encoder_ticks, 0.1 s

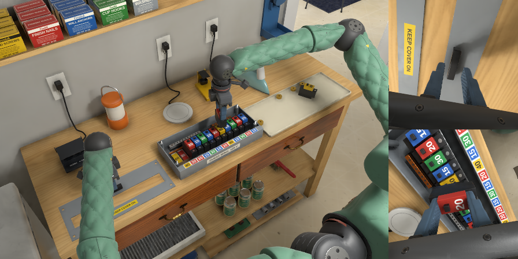R joints 116 18 -97 99 -66 87 9, 687 117 163, 0 0 -100, -94 34 0, 41. L joints 126 73 -122 100 -80 91 -68, 714 587 53, 0 0 -100, 100 -4 0, 28. Torso joints 511. Base. Camera -67 719 1066, 59 -37 -72, -56 -83 -3
3365,2248,940,3169,1298,3040,2147,41,3486,2881,654,3184,1137,3078,1271,28,511,0,0,2048

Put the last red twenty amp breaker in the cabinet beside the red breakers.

3352,2172,954,3102,1292,3043,2083,32,3486,2881,654,3184,1137,3078,1272,28,512,0,0,2048
